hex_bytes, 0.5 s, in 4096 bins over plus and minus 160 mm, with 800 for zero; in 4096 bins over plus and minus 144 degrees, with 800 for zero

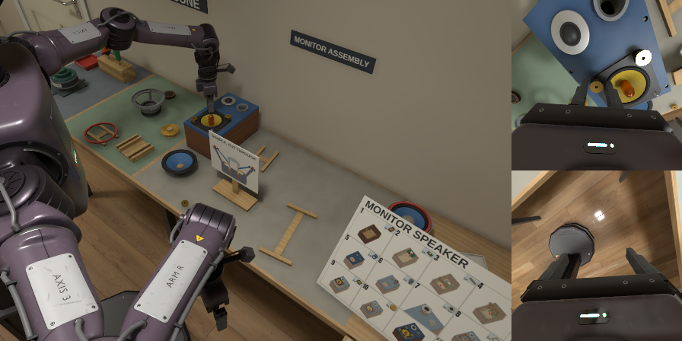R -85 787 362, 0 100 0, 45 0 -89, 110. L -158 830 1158, 0 100 0, 23 0 -97, 32. Base. Camera 979, 1 71 70, 100 -2 0

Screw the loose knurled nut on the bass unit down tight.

8008008008008008000008017F97FC7FD802474B54800800800
